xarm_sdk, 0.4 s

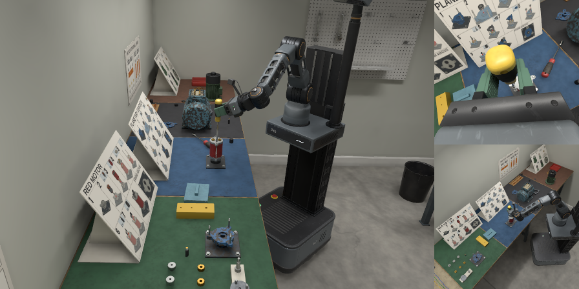R 608 -32 285, 42 -79 -45, -88 -47 1, 33. Base. Camera 1606 998 840, -62 -64 -45, -73 68 4
arm.set_servo_cartesian([608.1, -32.1, 285.3, 179.2, -63.6, -61.4])
arm.set_gripper_position(296)
base.move(0.0, 0.0, 0.0)

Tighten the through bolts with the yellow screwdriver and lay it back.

arm.set_servo_cartesian([609.1, -31.8, 281.4, 179.2, -63.6, -61.5])
arm.set_gripper_position(2)
base.move(0.3, 0.0, 0.0)
